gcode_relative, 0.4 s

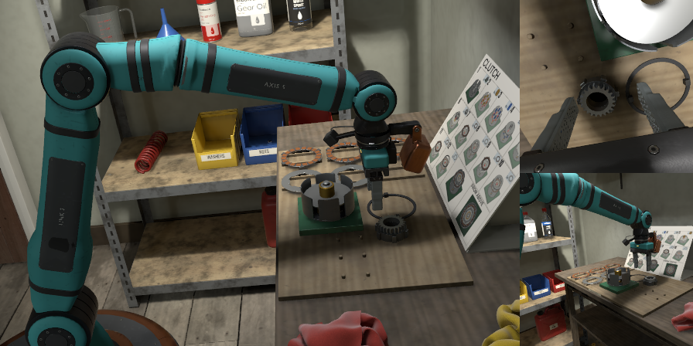R 779 -90 101, -1 0 -100, 24 97 0, 70. Camera 401 -1146 793, 12 87 -48, 97 -20 -13

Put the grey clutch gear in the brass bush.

G91 G1 X12.3 Y-15.7 Z-20.2 A0.3 B0.1 C-1.0 S70.0
